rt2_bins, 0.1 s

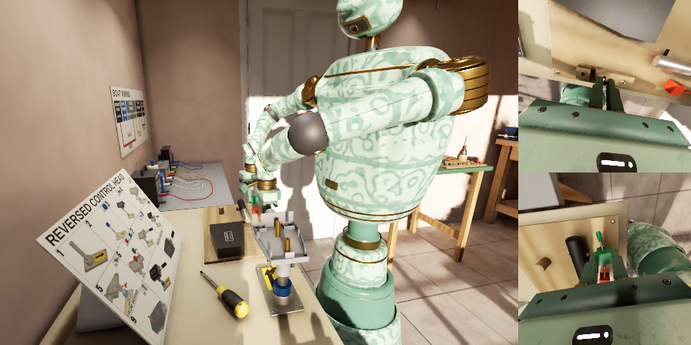R 272 -351 49, 0 0 -100, -100 5 0, 23. L 312 -122 54, 0 0 -100, -17 -98 0, 8. Base. Camera 635 599 455, -37 -89 -28, -92 38 -1

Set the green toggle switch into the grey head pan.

0 129 130 145 128 128 128 254 128 131 145 128 128 128 255 128 128 128
